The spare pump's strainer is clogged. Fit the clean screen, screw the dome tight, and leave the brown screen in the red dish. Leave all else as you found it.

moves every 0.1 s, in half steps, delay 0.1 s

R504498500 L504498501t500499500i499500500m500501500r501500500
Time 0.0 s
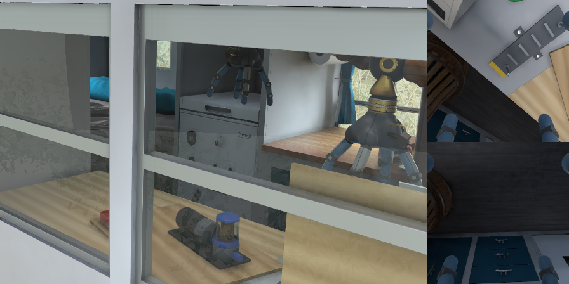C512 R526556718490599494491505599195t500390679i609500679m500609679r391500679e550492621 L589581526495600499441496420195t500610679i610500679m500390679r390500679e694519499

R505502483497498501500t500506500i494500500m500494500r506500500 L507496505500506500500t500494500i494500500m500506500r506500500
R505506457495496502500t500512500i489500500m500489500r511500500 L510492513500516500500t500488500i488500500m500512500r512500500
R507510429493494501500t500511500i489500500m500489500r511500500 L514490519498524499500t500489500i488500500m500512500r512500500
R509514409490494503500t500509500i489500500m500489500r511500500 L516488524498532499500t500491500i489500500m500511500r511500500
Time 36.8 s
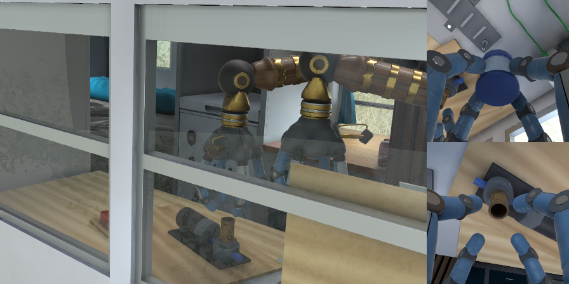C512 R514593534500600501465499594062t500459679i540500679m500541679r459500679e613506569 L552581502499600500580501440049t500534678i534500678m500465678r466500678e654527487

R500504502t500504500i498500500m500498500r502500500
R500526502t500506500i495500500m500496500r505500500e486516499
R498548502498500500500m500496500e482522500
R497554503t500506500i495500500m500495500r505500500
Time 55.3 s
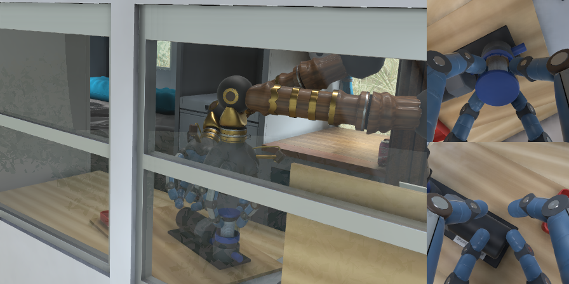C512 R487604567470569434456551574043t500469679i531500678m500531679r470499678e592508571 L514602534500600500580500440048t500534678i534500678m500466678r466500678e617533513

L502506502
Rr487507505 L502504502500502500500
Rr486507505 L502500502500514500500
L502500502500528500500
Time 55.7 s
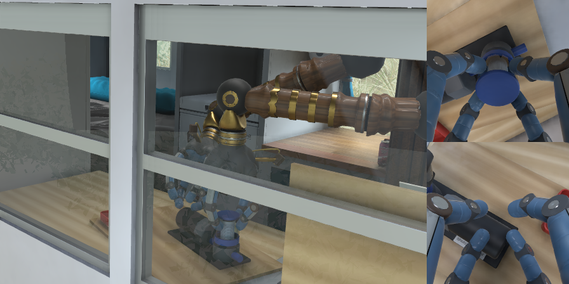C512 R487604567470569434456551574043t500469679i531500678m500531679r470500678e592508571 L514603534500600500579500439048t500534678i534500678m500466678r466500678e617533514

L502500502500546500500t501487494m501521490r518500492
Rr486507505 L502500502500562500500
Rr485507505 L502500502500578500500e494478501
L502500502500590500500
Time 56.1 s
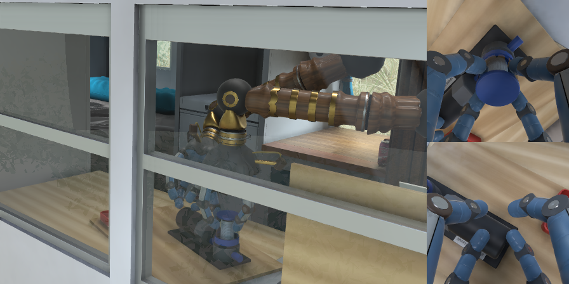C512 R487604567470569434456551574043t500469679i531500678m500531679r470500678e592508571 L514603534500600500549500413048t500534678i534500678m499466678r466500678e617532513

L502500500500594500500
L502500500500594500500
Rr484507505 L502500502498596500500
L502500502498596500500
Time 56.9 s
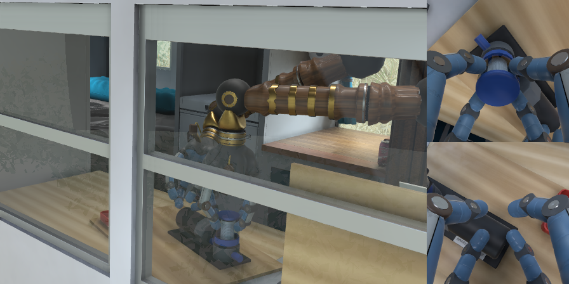C512 R487604567470569434456551574043t500469679i531500678m500531679r469500678e592508571 L514604534500600500419500442048t500534678i534500678m499466678r466501678e616527513

L502500500500596500500
L502500502500596500500
Rr483508505 L502500502500594500500
L502500500500594500500
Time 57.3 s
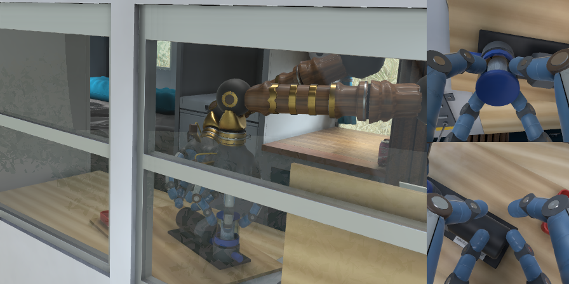C512 R487604567470569434456551574043t500469679i531500678m500531679r469500678e592508571 L514604534500600500401500511048t500534678i534500678m500466678r466500678e616525513

Rr482508505 L502500500500594500500
L502500500500594500500
L502500500500594500500
L502500502500594500500
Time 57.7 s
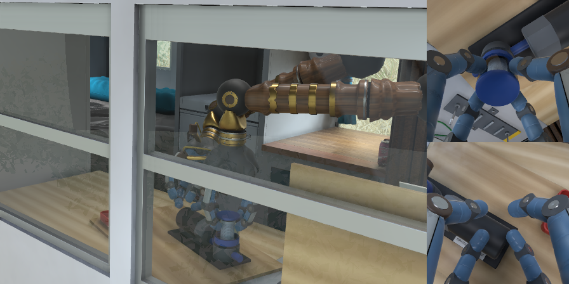C512 R487604567470569434456551574043t500468679i531500678m500531679r469500679e592508571 L514604534500600500433500575048t500534678i534501678m500466678r466500678e616524513

L502500502500596500500
L502500502500596500500
L502500500500594500500e495506505
Rr482508506 L502500500500594500500
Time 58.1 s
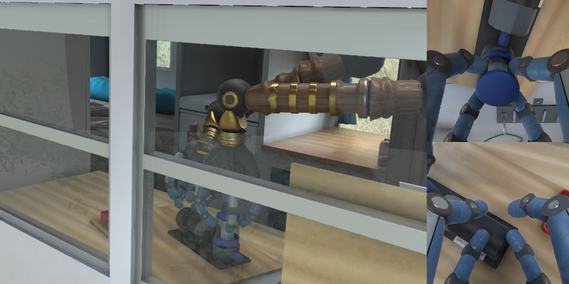C512 R487604567470569434456551574043t500468679i531500678m500531679r469500678e592508571 L514604534500600500501500600048t500534678i534500678m500466678r466500678e616523512

L502500500500594500500
Rr481508506 L502500502498594500500t501487494i479498490r518500492
L502500502498594500500
L502500500500596498500
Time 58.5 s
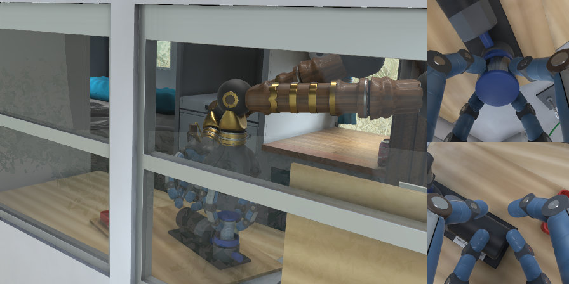C512 R487604567470569434456551574043t500468679i531500678m500531679r469500679e592508571 L514604534500600499567501574048t500534678i534500678m500466678r466500678e616523512

L502500500500596498500
L502500502500594500500
L502500502500576500500
L502500502500538500500
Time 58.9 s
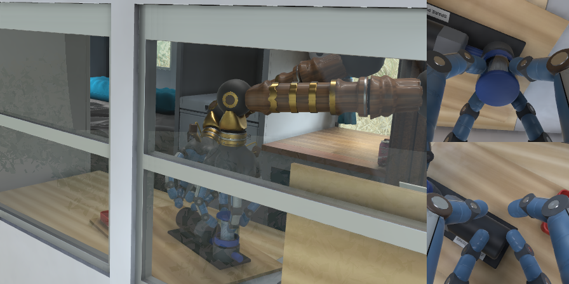C512 R487604567470569434456551574043t500468679i531500678m500531679r469500679e592508571 L514604534500600500599500512048t500534678i534500678m500466678r466500678e616522512

hold
hold
R504506499 L502500502500490500500t501490496i484499493m501517493r515500494
L502500502500482498500t500496499i494500498m501507498r506500498
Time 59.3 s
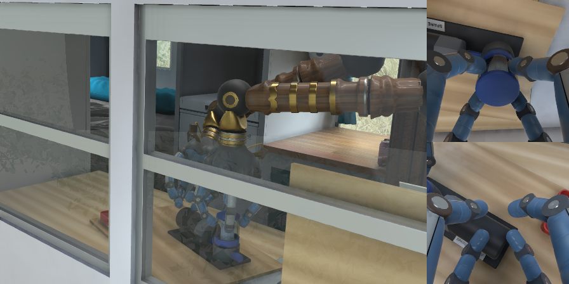C512 R487603567470569434456551574043t500468679i531500678m500531679r469500679e592508571 L514604534500600500600500503048t500534678i534500678m500466678r466500678e616522512

R502506500r481508505 L502500502500478498500t500501500i500499500m500499500r499500500
R502504500 L502500502500476500500t500501500i501500500r499500500e499512504
Rr481507505 L502500502500468500500t500502500i501499500m500498500r498500500
L502500500500456500500t500502500i502500500m500498500r498501500
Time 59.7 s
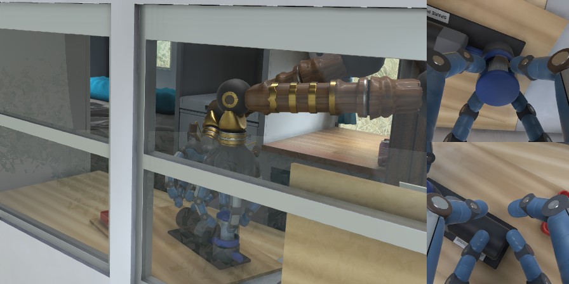C512 R487603567470569434456551574043t500468679i531500678m500531679r467501679e592508571 L514604534500600500598500521052t500535678i536500679m500463678r464499678e616523512

Rr483506505 L500500500498436500500t500505500i506500500m499495500r495501500
L500498500498416500500t500506500i507500500m499494500r494501500
L502498502500410502500t500505500m500495500
L502498500500408502500t500504500r496500500
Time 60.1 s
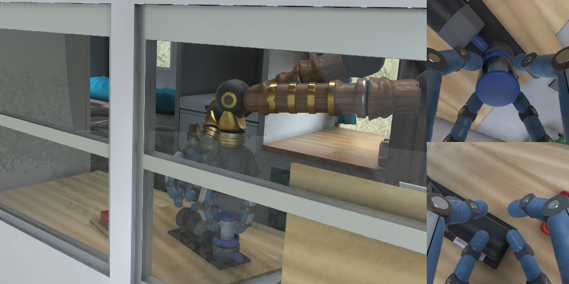C512 R487603567470569434456551574043t500468679i531500678m500531679r467501679e592508571 L514604534501600500573500568063t500541678i541500679m500459678r459500678e615523513

Rr484505505 L502498500500408500500
L502498502500410500500
L502500502500410500500
Rr485505505 L502500500500408502500e497516503
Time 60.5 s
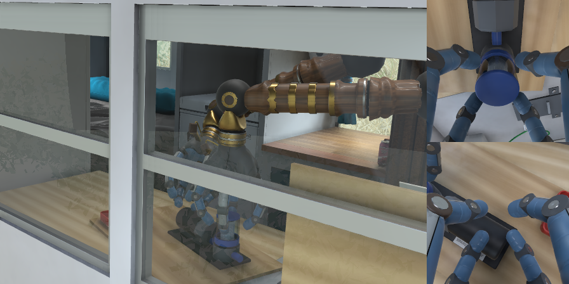C512 R487603567470569434456551574043t500468679i531500678m500531679r467501679e592508571 L514604534501600500512500599067t500544678i543500679m500457678r456500678e616523513

L502498500500408502500
Rr485504504 L502498502500410500500
Rr486504504 L502500502500410500500
L502500502498410500500
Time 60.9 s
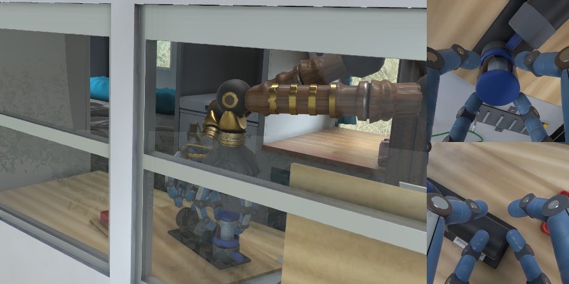C512 R487603567470569434456551574043t500468679i531500678m500531679r467501679e592508571 L514604534500600500444500583067t500544678i543500679m500457678r456500679e616525513

L502498500498410500500
Rr486504504 L502498502500408500500
L502498500500408502500
L502498500500410502500
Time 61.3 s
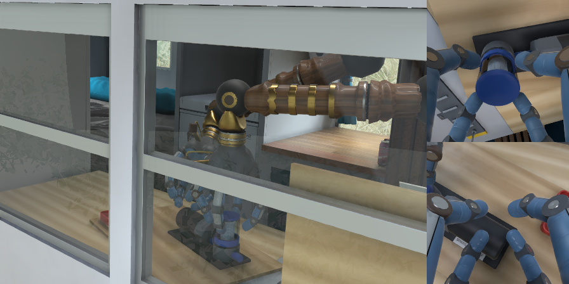C512 R487603567470569434456551574043t500468679i531500678m500531679r467501679e592508571 L514604534501600500404501526067t500544678i543500679m500457678r456500679e616525513

Rr487504504 L502498502500410500500
L502500502500408500500
R504506501r487503504 L502500502500408500500
L502498502500410500500
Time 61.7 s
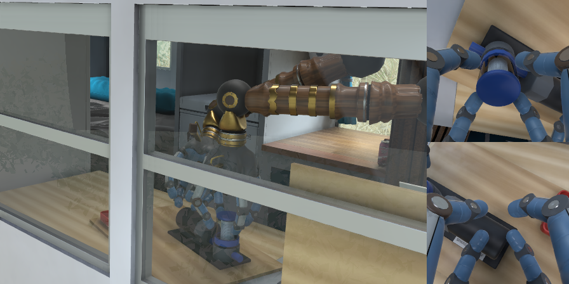C512 R487603567470569434456551574043t500468679i531500678m500531679r467501679e592508571 L514604534500600500410500457067t500544678i543500679m500457678r456500679e616526513

L500498502500410500500e496516507
L500498502500410500500
Rr488503504 L502500500498410500500
L502498500498408500500
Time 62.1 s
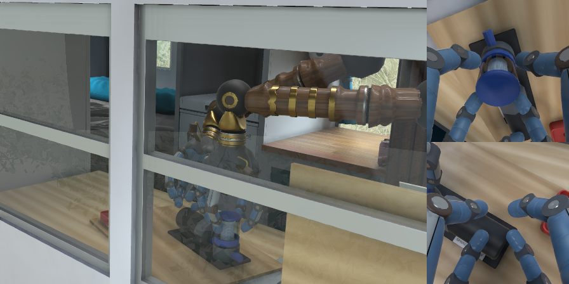C512 R487603567470569434456551574043t500468679i531500678m500531679r468500679e592508571 L514604534500600500458500409067t500544678i543500679m500457678r456500678e616528513

L502498502500410500500
L502498502500438500500
L502500500500474500500
hold
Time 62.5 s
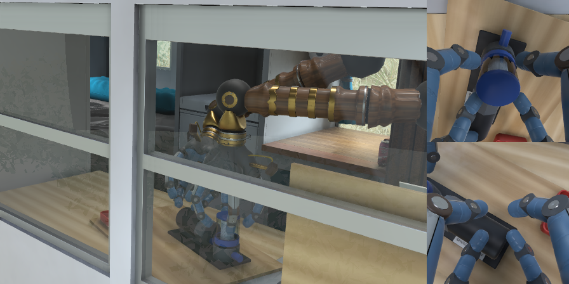C512 R487603567470569434456551574043t500468679i531500678m500531679r468500679e592508571 L514604534500600500512500401067t500544678i543500679m500457678r456500679e616528513

hold
L502498502500510500500i499500500
L502498502500520500500t500495500i494500500m500506500r506500500
Rr489504504 L502498502500522500500t500490500i489500500m500511500r511500500
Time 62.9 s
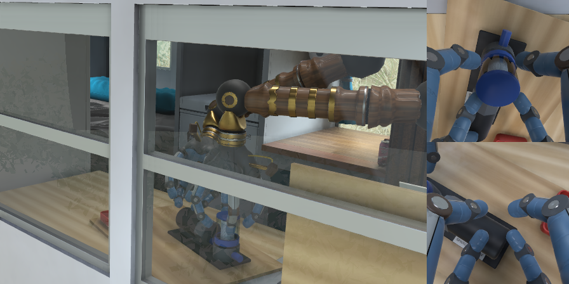C512 R487603567470569434456551574043t500468679i531500678m500531679r468500679e592508571 L514604534500600500508500400067t500544678i543500679m500457678r456500678e616528513

L502498500500524500500t500490500i489500500m500511500r511500500
L502498500500532500500t500500501i498500499m500501499r502500499
L502500500500544500500t500496498i492500496m500508496r508500496
Rr489503503 L502500502500564500500t500490495i484501492m500516492r516500492
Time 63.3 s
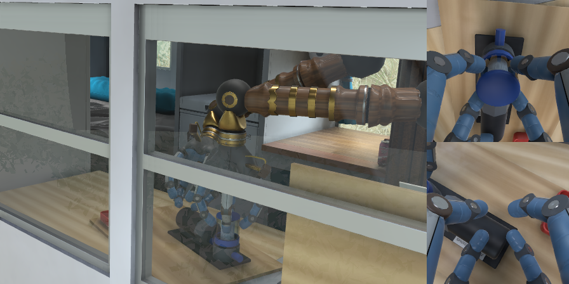C512 R487603567470569434456551574043t500468679i531500678m500531679r468500679e592508571 L514604534501600500485500401053t500537679i535499679m500464679r464500679e616528513

L502498502500582500500t500486494i479501491m500521491r521499491
L502496500500590500500
L502496500500592500500i480500491
L502496502500592500500
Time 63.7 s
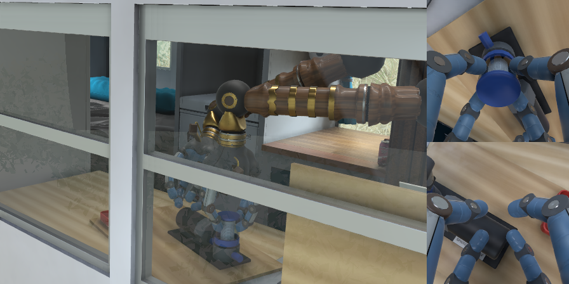C512 R487603567470569434456551574043t500468679i531500678m500531679r468500679e592508571 L514604534501600500430500429048t500535678i533500678m499467677r466501677e616527513

L502496502500592500500
L502496502500592500500
L502496502502592500500
Rr489503504 L502496502502592500500
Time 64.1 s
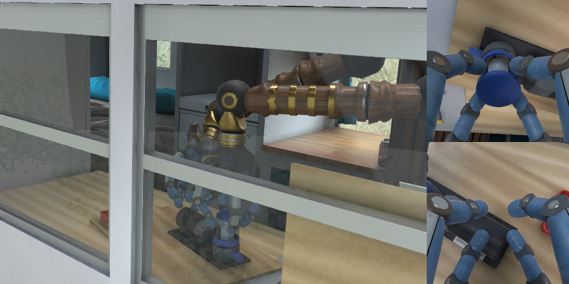C512 R487603567470569434456551574043t500468679i531500678m500531679r468500679e592508571 L514604534501600499400501492048t500535678i533499678m499467677r466501677e616525513

L502496502500592500500e497508505
L502496502500592500500
L502496502500592500500
L502496502500592500500
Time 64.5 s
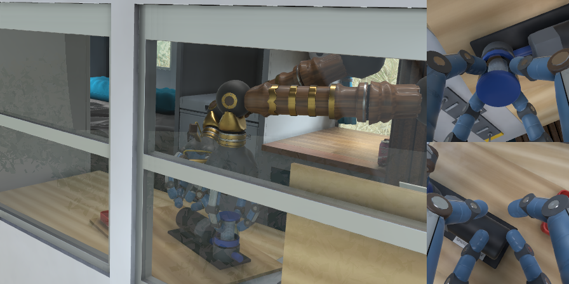C512 R487603567470569434456551574043t500468679i531500678m500531679r468500679e592508571 L514604534500600500419500559048t500534678i533499678m499467677r466501678e616526513

L502496502500592500500
L502496502500590500500
Rr490503504 L502496502500590500500
L502496502500592500500
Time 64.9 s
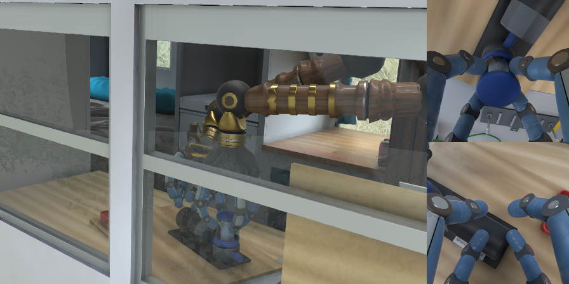C512 R487603567470569434456551574043t500468679i531500678m500531679r468500679e592508571 L514604534500600499477501597048t500534678i533499678m499466677r466501678e616524513

L503496503500592498500
L504496501500592498500
L502496500500592500500
L502496500500592500500
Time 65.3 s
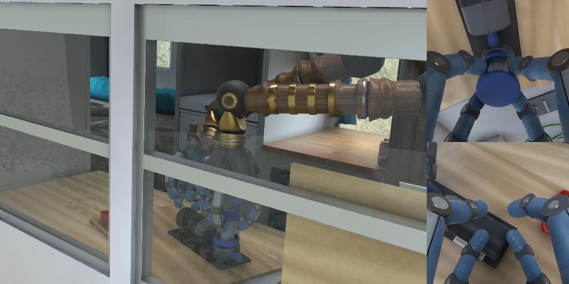C512 R487603567470569434456551574043t500468679i531500678m500531679r468500679e592508571 L514604534500600500546500589048t500534678i533499678m499466677r466501678e616523513

Rr490504504 L504496501500592498500
L502496500500592498500
L502496500500590500500
L504496501500590500500t500489495i480501491m502519491r520498491
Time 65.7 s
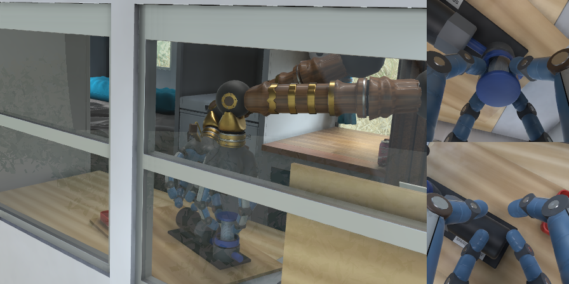C512 R487603567470569434456551574043t500468679i531500678m500531679r468500679e592508571 L514604534500600500593500537048t500534678i533499678m499466677r466501678e616523513

L502496500500564500500
L502496500500526500500
hold
hold
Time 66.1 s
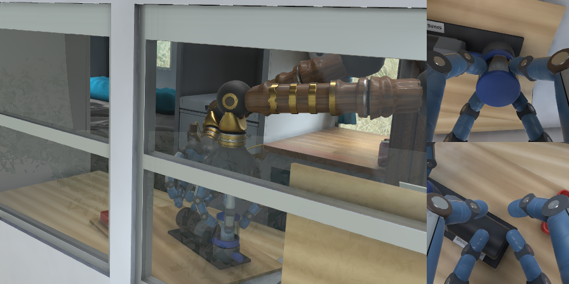C512 R487603567470569434456551574043t500468679i531500678m500531679r468500679e592508571 L514604534500600500600500500048t500534678i534500678m500466677r466501678e616522512

L502496500500490500500t500493497i487500495m500513495r513499495
L502496500500482500500t500498499i497500499m500503499r503500499
L502496502498478500500t500501500i500499500m500499500r499500500e492508509
L502498502498476500500t500501500i501500500m500499500r499500500
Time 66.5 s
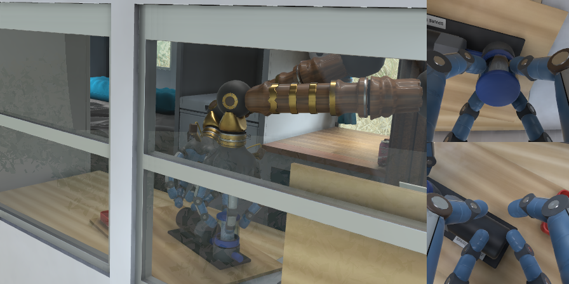C512 R487603567470569434456551574043t500468679i531500678m500531679r468500679e592508571 L514604534500600500600500509050t500535678i535500678m501466678r465500678e616522512

L502498500500468500500t500502500i501500500m499498500r498500500
L502498500500456500500t500502500i502500500m500498500r498500500
L502498500500436500500t500506500i507499500m499494500r494500500
L502500502500418500500i508499499m499494500r494500500
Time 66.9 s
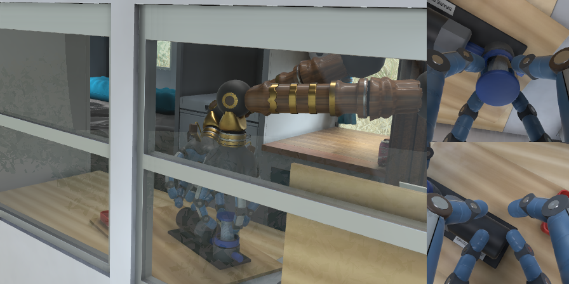C512 R487603567470569434456551574043t500468679i531500678m500531679r468500679e592508571 L514604534500600500592500538055t500538678i537500679m501463678r463500678e616523512

L502500502500410500500i506500500
Rr490504503 L502498502500408500500t500502501m500497501
L502498500500408500500r498500501
L502498500500408500500e499512504
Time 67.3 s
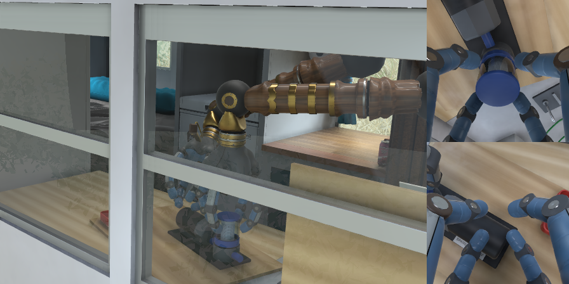C512 R487603567470569434456551574043t500468679i531500678m500531679r468500679e592508571 L514604534501600500547500589066t500543679i544500678m500457679r457500678e616523513

L502498500500408500500
L502498502498408502500
L502498502498408502500
L502498502500410500500
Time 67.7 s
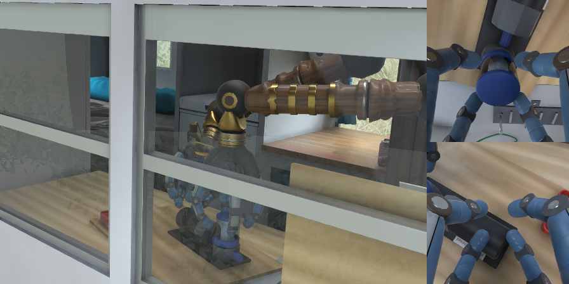C512 R487603567470569434456551574043t500468679i531500678m500531679r468500679e592508571 L514604534500600499477501597067t500543679i544500678m500457679r456500679e616524513

L502498500500410500500
L502498502500408500500
L502500502500408502500
L502500502500408502500
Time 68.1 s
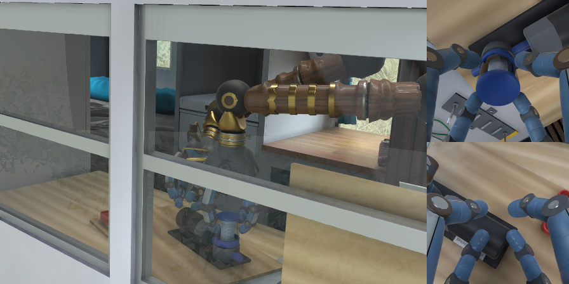C512 R487603567470569434456551574043t500468679i531500678m500531679r468500679e592508571 L514604534501600500419501559067t500543679i544500678m500457679r456500679e616524513

L502498500500408500500e494514507
L502498500500410500500
L502500502500410500500
L502498502500408500500
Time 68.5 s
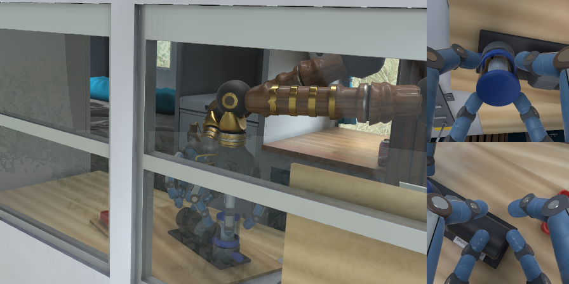C512 R487603567470569434456551574043t500468679i531500678m500531679r468500679e592508571 L514604534500600500400500492067t500543679i544500678m500457679r456500679e616526513

L502498502498408500500
L502498502498410500500
L502498502500410500500
L502498500500408500500
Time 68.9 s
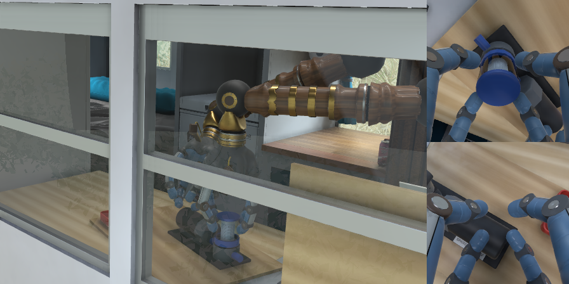C512 R487603567470569434456551574043t500468679i531500678m500531679r468500679e592508571 L514604534501600500429500429067t500543679i544500678m500457679r456500679e616526513

L502500500500408500500
L500500502500408500500
L500498500498410500500e494514509
L502498500498438500500
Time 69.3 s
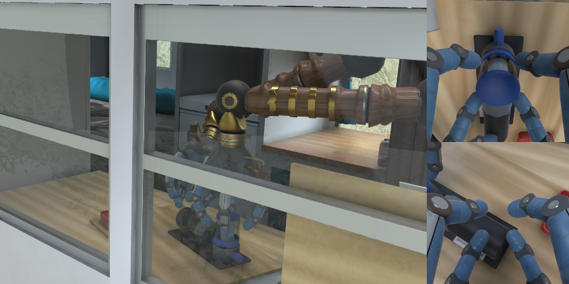C512 R487603567470569434456551574043t500468679i531500678m500531679r468500679e592508571 L514604534500600500493500400067t500543679i544500678m500457679r456500679e616527513

L503500503500474500500
hold
Rr489503504
Lt500498500m500502500r502500500
L502498502500508500500t500493500i494500501m500507500r507500500
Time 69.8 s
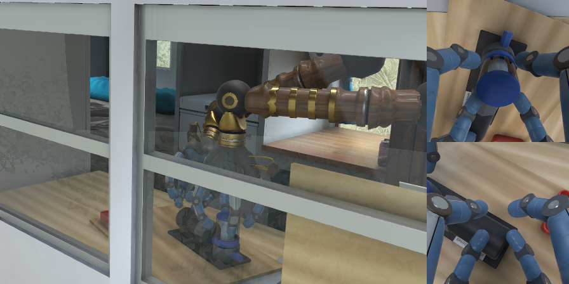C512 R487603567470569434456551574043t500468679i531500678m500531679r468500679e592508571 L514604534501600500513500401067t500543679i544500678m500457679r456500679e616529513

L502498502500516500500t500488500i489500501m500512500r513500500
L500498500500520500500t500494500i488500500
L500498500500522500500t500494500i494500500m500506500r506500500
L502498502500530500500t500497499i497500499m500504498r504500498
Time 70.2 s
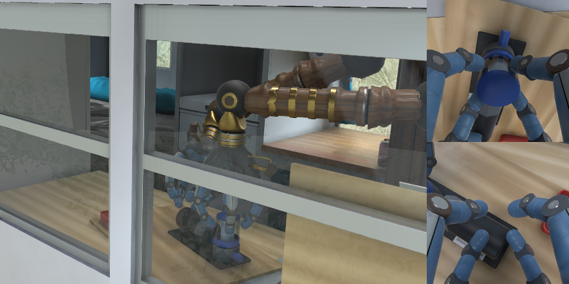C512 R487603567470569434456551574043t500468679i531500678m500531679r468500679e592508571 L514604534501600500503500400051t500535680i536500680m500464680r464500680e616528513

L502500502500540500500t500491496i490500495m500512494r512500494
L502500502500558500500t500486494i482500492m500519491r519500491
L502498502500578500500t500486494i482500492m500520491r520500491
L502498502500588500500t500485493i480500491m500522490r521500490
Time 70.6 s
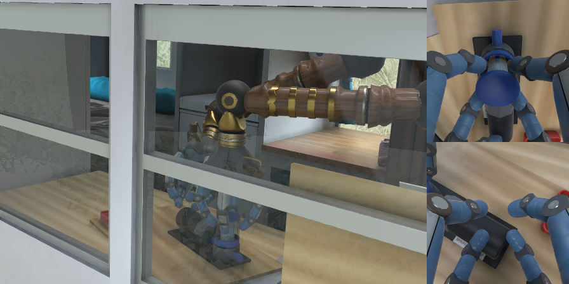C512 R487603567470569434456551574043t500468679i531500678m500531679r468500679e592508571 L514604534501600500471500404049t500534679i534500679m500465679r465500679e616528513

Rr490504503 L502498502500592500500t500484493r522500490
L502498502500592500500m499522490
L502498502500592500500
L502498502502592500500
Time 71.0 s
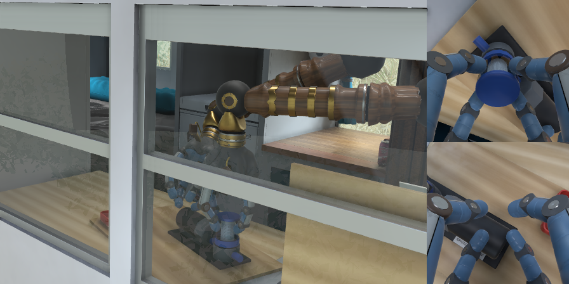C512 R487603567470569434456551574043t500468679i531500678m500531679r468500679e592508571 L514604534501600499416500445048t500534679i534500679m500466679r466500679e616526513

L502498500502592500500
L502498500500592500500
L502498502500592500500
L502498502500592500500
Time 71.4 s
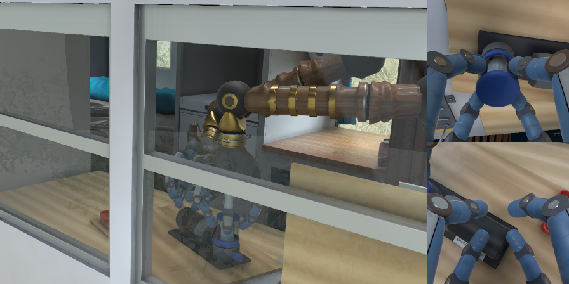C512 R487603567470569434456551574043t500468679i531500678m500531679r468500679e592508571 L514605534500600500401500513048t500534679i534500679m500466679r466500679e616525513

L502498500500592500500
Rr490503504 L502496500500592500500
L502496500500590498500e496508507
L502498500500590498500
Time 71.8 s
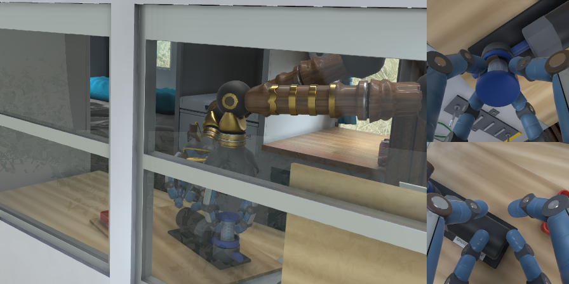C512 R487603567470569434456551574043t500468679i531500678m500531679r468500679e592508571 L514605534500600500434500575048t500534679i534500679m500466679r466500679e616524512

L502498500500592500500
L502496500500592500500
L502496500500592500500
L502498500500592500500
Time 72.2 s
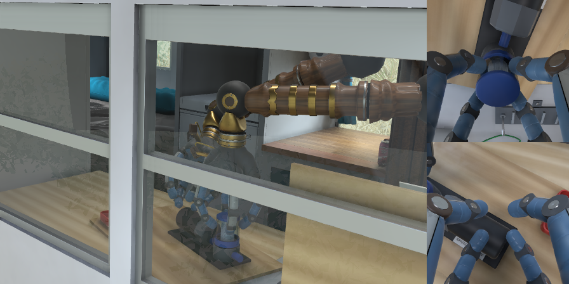C512 R487603567470569434456551574043t500468679i531500678m500531679r468500679e592508571 L514605534500600500498500600048t500534679i534500679m500466679r466500679e616525513

L502498500500592500500
L502496500500592500500
Rr490504503 L502496500498590500500
L502498500498590500500
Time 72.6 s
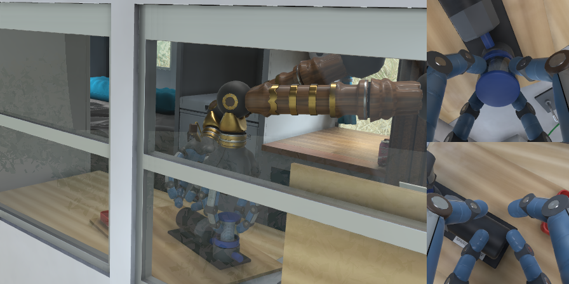C512 R487603567470569434456551574043t500468679i531500678m500531679r468500679e592508571 L514605534500600500564500577048t500534679i534500679m500466679r466500679e616524512

L502496500500592498500
L502496500500592498500
L502498502500574500500i480499491m498522490r521501490
L502496502500538500500
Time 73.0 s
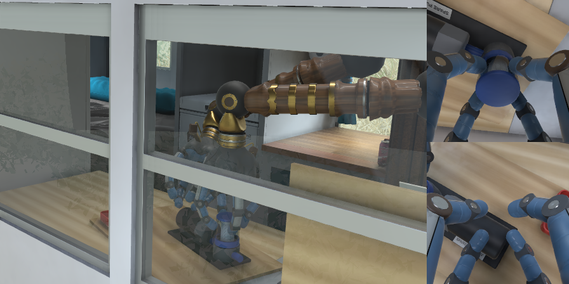C512 R487603567470569434456551574043t500468679i531500678m500531679r468500679e592508571 L514605534501600500598499517048t500534679i534500679m500466679r466500679e616523513

hold
hold
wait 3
Rr490504504 L502494500
hold
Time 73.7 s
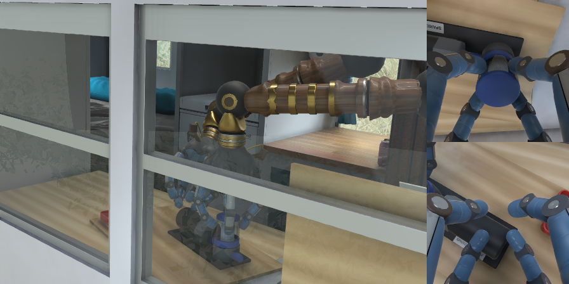C512 R487603567470569434456551574043t500468679i531500678m500531679r468500679e592508571 L514605534501600500600499501048t500534679i534500679m500466679r466500679e616523513

hold
L502494502498490502500t500491496i489500495m499513495r512500495
L500494502498482502500t500499500i499500500m500501500r501500500
L500494500500480500500t500501500i501500500m500499500r499500500
L502496500500476500500t500501500i501500500m500498500r499500500
